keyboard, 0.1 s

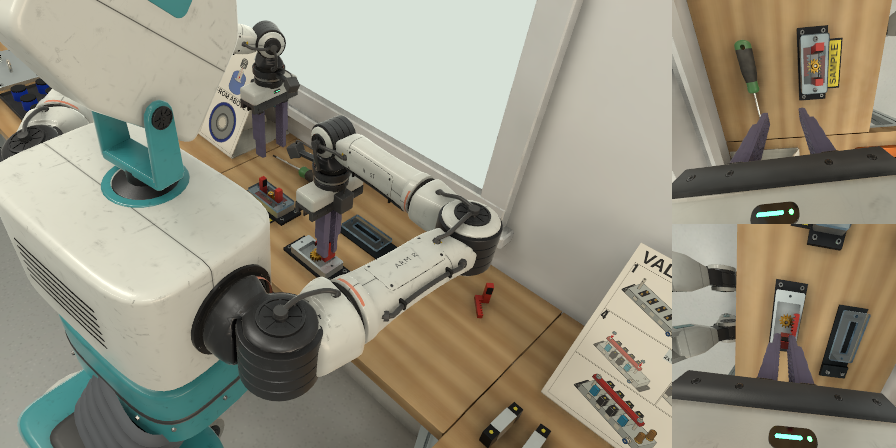R 25 780 807, 0 100 0, 72 0 69, 13. L -111 750 1110, 0 100 0, -67 0 -74, 52. Base. Camera 844, 4 66 75, 100 -6 0

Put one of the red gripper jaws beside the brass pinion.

R> a1 f1 s1 x13
